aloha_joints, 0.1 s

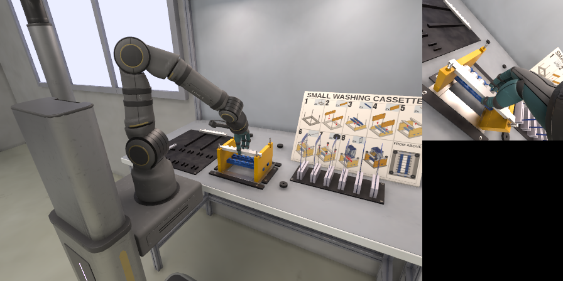R joints 72 -6 28 137 55 36 -87, 354 -159 105, -2 4 -100, 100 3 -2, 20, tips 14 23 106, 17 56 105, 4 56 105. Torso joints 516. Base. Camera -356 -546 502, 74 55 -40, 56 -82 -8
[1.250, -0.104, 0.483, 2.386, 0.960, 0.625, -1.512, 0.25, 0.014, 0.023, 0.106, 0.017, 0.056, 0.105, 0.004, 0.056, 0.105, 0.516, 0.000, 0.000, 0.000]

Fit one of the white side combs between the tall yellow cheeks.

[1.247, -0.092, 0.481, 2.394, 0.974, 0.611, -1.534, 0.07, 0.014, 0.043, 0.100, 0.017, 0.045, 0.103, 0.004, 0.046, 0.101, 0.516, 0.000, 0.000, 0.000]
